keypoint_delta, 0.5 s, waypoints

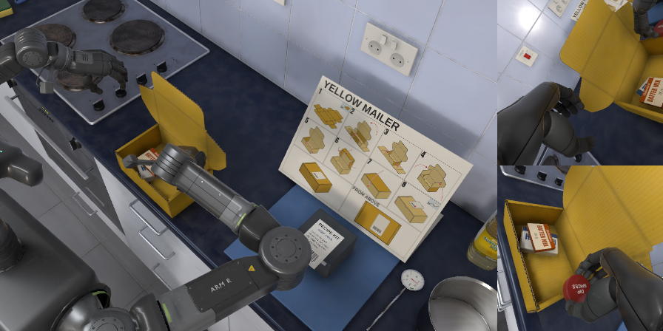R -157 988 712, 0 100 0, 9 0 100, 45, tips 16 17 124, 21 77 126, 4 79 125, -12 73 122, -27 74 109. L -360 887 933, 16 96 24, -96 20 -16, 47, tips 15 -15 125, 21 -78 125, 4 -78 125, -12 -78 121, -27 -81 109. Base. Camera 1108, 1 80 61, 100 -1 0

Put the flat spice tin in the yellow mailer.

R452504536506500517493499488t501516497i500490499m500494499r500500500l500500500 L500500500496501499504499501t500500499i500500500m500501500r500501500l500500500 B500500500
